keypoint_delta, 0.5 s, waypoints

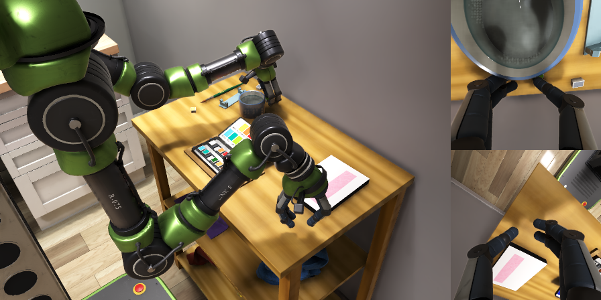R 124 709 588, 0 100 0, -98 0 21, 25, tips 0 -21 145, 12 21 147, -12 20 147. L 102 744 1133, 19 98 9, -38 -1 92, 25, tips 0 21 146, 12 -21 147, -12 -21 147. Base. Camera 771, -4 65 76, 100 6 0

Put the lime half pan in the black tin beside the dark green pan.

R500500500t500499500i500500500m500500500 L506491510483503497488502489t500501501i500500500m500499500 B500500500
